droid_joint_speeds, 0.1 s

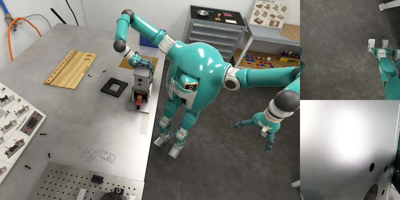R joints 126 102 -115 124 -26 76 91, 254 -217 1108, -36 63 -69, -34 61 72, 5, tips 0 23 113, 12 45 146, -12 45 146. L joints 3 129 17 94 -51 95 -75, 352 435 1192, 0 1 -100, 0 -100 -1, 126, tips 0 75 145, 12 -74 147, -12 -74 147. Torso joints 482. Base. Camera 932 288 1804, -55 -37 -75, -63 78 8

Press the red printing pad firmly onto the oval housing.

[-0.07, 0.02, -0.02, 0.05, -0.05, -0.06, -0.05, 1.00, 0.000, 0.000, 0.000, 0.000, 0.000, 0.000, 0.000, 0.000, 0.000, 0.00, 0.01, 0.00, 0.00, 0.00, 0.00, 0.01, 0.00, 0.000, 0.000, 0.000, 0.000, 0.000, 0.000, 0.000, 0.000, 0.000, -0.001, 0.000, 0.000, 0.00]
